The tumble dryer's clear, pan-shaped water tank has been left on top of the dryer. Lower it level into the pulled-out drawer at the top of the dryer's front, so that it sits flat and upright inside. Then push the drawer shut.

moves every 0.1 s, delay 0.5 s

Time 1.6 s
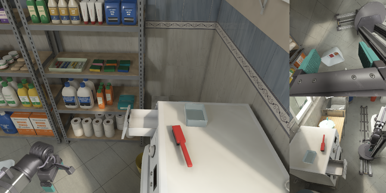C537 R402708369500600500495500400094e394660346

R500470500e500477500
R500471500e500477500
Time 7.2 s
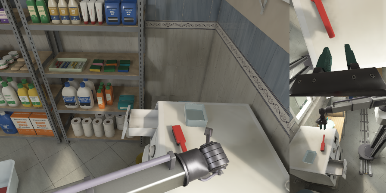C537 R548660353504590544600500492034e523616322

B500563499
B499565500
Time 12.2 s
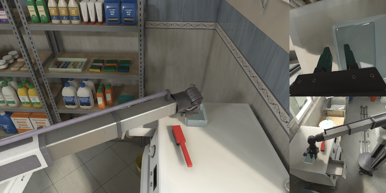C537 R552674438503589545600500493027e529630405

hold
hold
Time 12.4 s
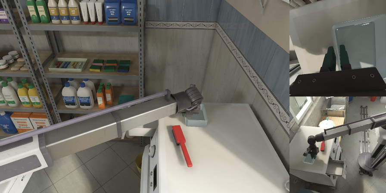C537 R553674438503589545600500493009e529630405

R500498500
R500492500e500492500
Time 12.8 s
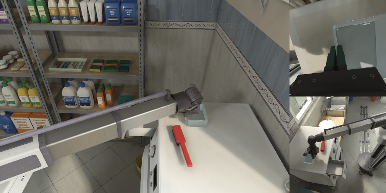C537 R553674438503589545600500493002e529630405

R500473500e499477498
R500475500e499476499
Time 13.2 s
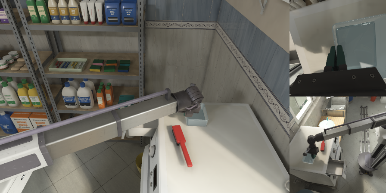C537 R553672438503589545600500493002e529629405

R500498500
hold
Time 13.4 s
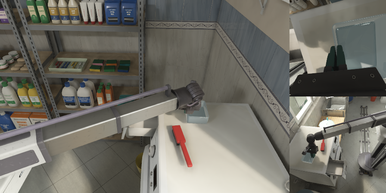C537 R553667438503589546600500493002e529625405

hold
hold
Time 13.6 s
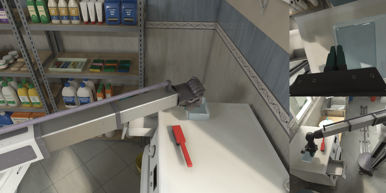C537 R553662438503589546600500493002e529620405

R496500504500505499500
R492500508500510499500
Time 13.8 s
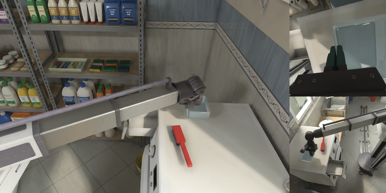C537 R553660438503589545600500493002e529617405

R486500513500514500500
R483500515500517500500
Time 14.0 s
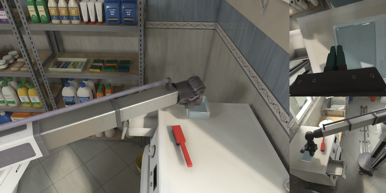C537 R553661438503589545600500493002e529617405

R483500515500519500500
R482500514500520500500
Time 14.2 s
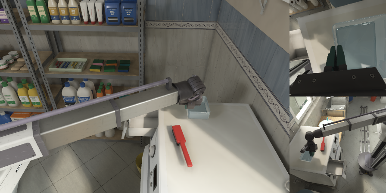C537 R553661438503589545600500493002e529617405

R482499513500520499500
R480499513500520499500
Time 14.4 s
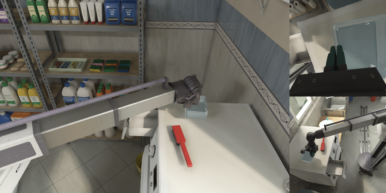C537 R550661440508589545599500484002e526617406

R480500511500519500500
R480500510500519500500
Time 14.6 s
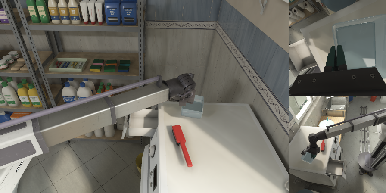C537 R547661443513589543596500471002e520617409

R480500509500519500500
R478500509500519500500
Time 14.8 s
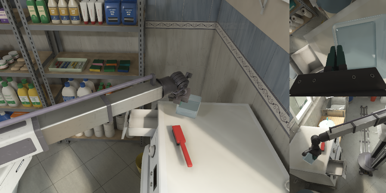C537 R543661446519589541591500457002e514617412

R477500509500519500500
R477500508500519500500
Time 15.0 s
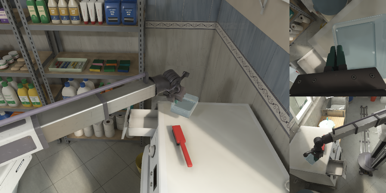C537 R539661449525589538584500445002e507617416

R476500507500520500500
R475500506500520500500
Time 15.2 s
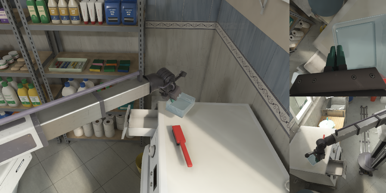C537 R535661451530589534575500434002e502617419

R474500505500520500500
R473500505500519500500
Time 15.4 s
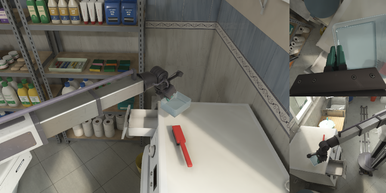C537 R530661453534589530565500424002e495617422

R472500505499519500500
R471500505499519500500
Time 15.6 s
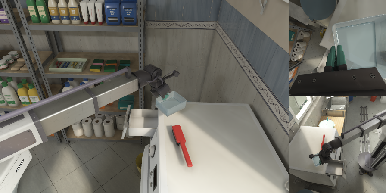C537 R526661454538589525554500416002e489617426

R473500505500518500500
R476500503500516500500
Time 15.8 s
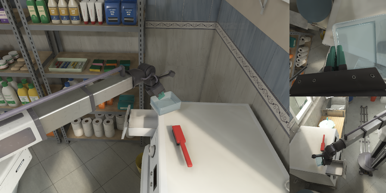C537 R521661455541589519541500409002e483617429

R481500502500512500500
R486500502500509500500
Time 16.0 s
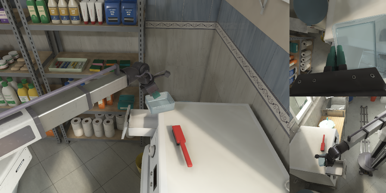C537 R515661456544589513528500404002e477617432

R491500502500505500500
R494500501499503500500
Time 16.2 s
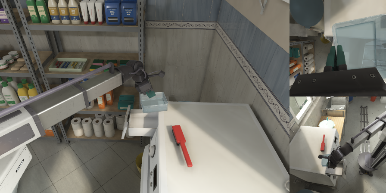C537 R509661457545589506514500401002e471617435

hold
R499500500500501500500
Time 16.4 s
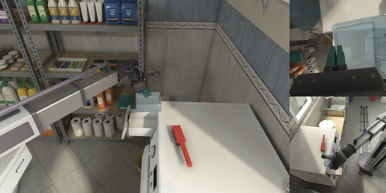C537 R504661458546589502504500400002e466617438

hold
hold
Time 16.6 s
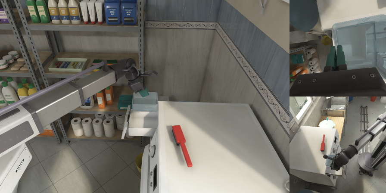C537 R502660459546589499498500400002e464617439

hold
R500503500e500503500
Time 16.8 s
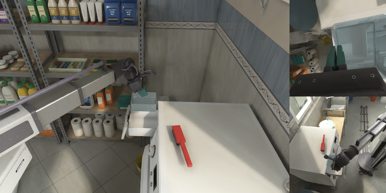C537 R501660459546589498496500400002e462617440

R500509500e500509500
R500516500e500516500
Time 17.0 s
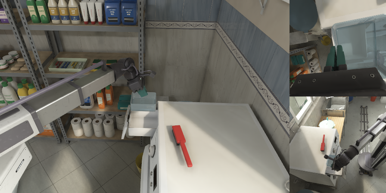C537 R501660459546589498496500400002e462617440

R500522500e501520500
R500528500e502523500
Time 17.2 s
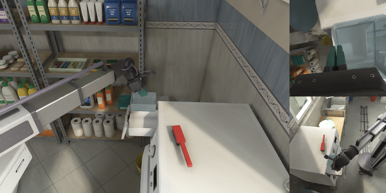C537 R501660459546589498496500400002e462617440

R500531500e503523500
R500528500e502523500
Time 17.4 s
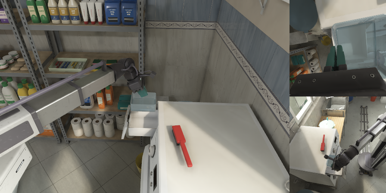C537 R501661459546589498496500400002e462617440

R500528500e501523500
R500529500e501523500
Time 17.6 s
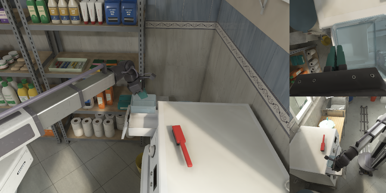C537 R501665459546589498496500400002e462620440

R500528500e501523500
R500528500e500523500
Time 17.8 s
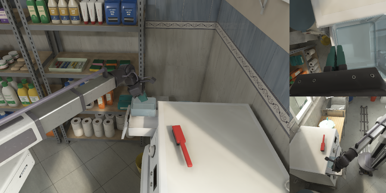C537 R501670459545589498496500400002e463625440

R499528500e500523500
R499529500e501523500
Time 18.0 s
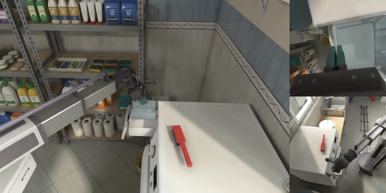C537 R501675459544590498496500400002e463630440

R500528500e501523500
R500528500e501523500
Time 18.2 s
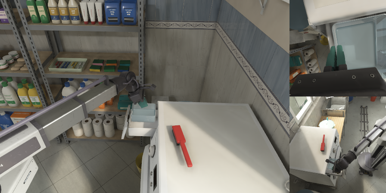C537 R501680459544590498496500400002e463635440

R500526500e499523500
R500520500e498522500
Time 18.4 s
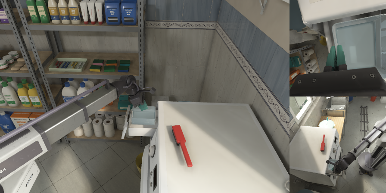C537 R501685459544590498496500400002e463640440

R500512500e499514500
hold
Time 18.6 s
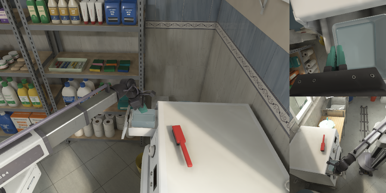C537 R500690459544590498496500400002e463645440

hold
R500500500
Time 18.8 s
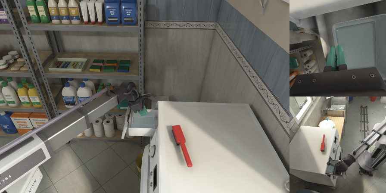C537 R501695459544590498496500400002e463650440

hold
hold
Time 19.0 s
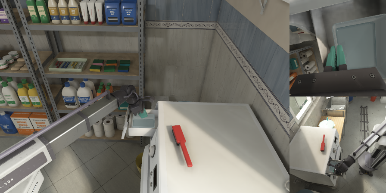C537 R501699459546589498496500400002e463655440

R500501500500500500514
hold
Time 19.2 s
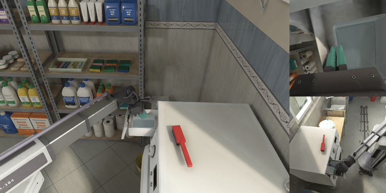C537 R501700459546589498496500400002e462656440

hold
hold
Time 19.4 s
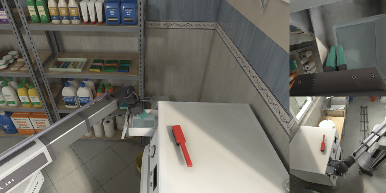C537 R501700459546589498496500400002e462656440

hold
hold
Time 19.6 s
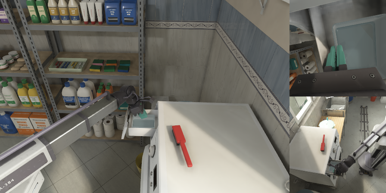C537 R501700459546589498496500400002e462656440

hold
hold
